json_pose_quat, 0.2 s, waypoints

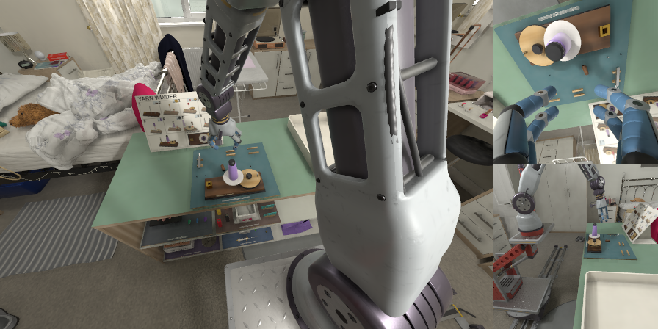R 762 172 1004, 26 -5 -97, 21 98 1, 57, tips 18 -37 146, 18 36 146, -18 36 146, -18 -36 147. Base. Head -10 49. Camera 248 176 1456, 65 -11 -75, -17 -98 0
{"arm": {"position": [0.762, 0.172, 1.004], "rotation": [0.131, 0.106, 0.986, -0.009], "gripper": 0.057, "thumb": [0.018, -0.037, 0.146], "index": [0.018, 0.036, 0.146], "middle": [-0.018, 0.036, 0.146], "ring": [-0.018, -0.036, 0.147]}, "base": [0.000, 0.000, 0.000], "head": [-0.176, 0.855]}

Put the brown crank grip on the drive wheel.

{"arm": {"position": [0.773, 0.191, 0.968], "rotation": [0.034, 0.005, 0.999, -0.029], "index": [0.018, 0.037, 0.146], "middle": [-0.018, 0.036, 0.147], "ring": [-0.018, -0.037, 0.147]}, "head": [-0.176, 0.857]}
